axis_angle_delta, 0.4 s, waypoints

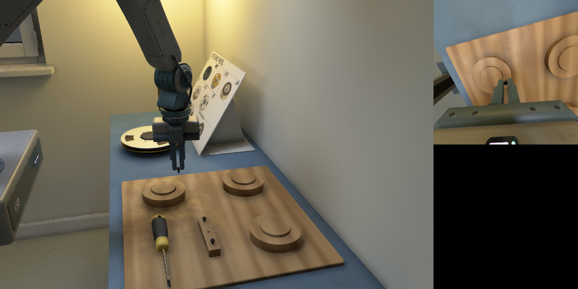R 497 123 897, 1 0 -100, 99 -16 1, 8. Base. Camera 378 -727 1320, 23 89 -40, 97 -25 0

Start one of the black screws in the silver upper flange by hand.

position: -1.7 11.2 0.0; rotation: 0.00 0.00 1.00 49.3; gripper: 0.0
base: 0.0 0.0 0.0
